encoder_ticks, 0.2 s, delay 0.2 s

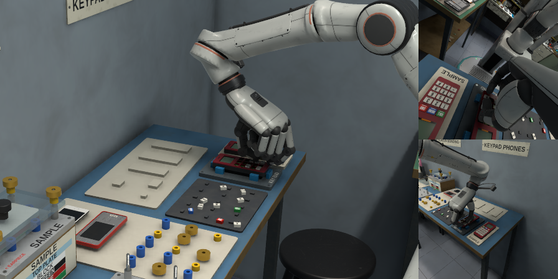R joints 7 38 75 -52 129 128, 568 -106 32, 1 -2 -100, -100 1 -1, 5, tips 24 47 155, 26 84 157, 9 63 92, -15 60 81, -31 59 74. Torso joints 425. Base. Camera 42 1292 705, 40 -83 -38, -89 -45 5
2130,2482,2899,1460,3520,3502,5,24,47,155,26,84,157,9,63,92,-15,60,81,-31,59,74,425,0,0,2048

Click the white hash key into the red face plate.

2131,2495,2870,1445,3557,3470,4,24,48,155,26,84,157,9,62,97,-14,58,85,-31,58,77,425,0,0,2048
